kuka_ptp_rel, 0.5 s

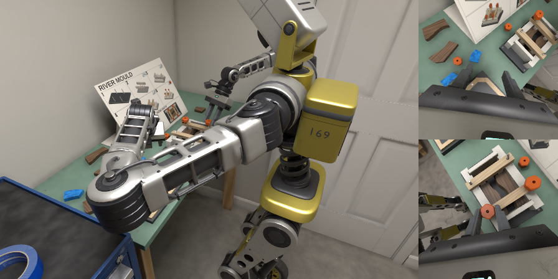R joints 78 69 -95 129 -95 48 -16, 359 -148 91, 16 52 -84, 96 -30 0, 30. L joints 72 66 -79 126 -105 54 10, 427 156 135, 38 -45 -81, -77 -64 0, 65. Torso joints 455. Base. Camera -71 671 614, 39 -74 -55, -88 -48 2

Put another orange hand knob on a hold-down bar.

R: PTP_REL {A1 -1.36, A2 -0.43, A3 -0.60, A4 -0.74, A5 -1.38, A6 -1.21, A7 -0.19}
R: GRIP(0.0)
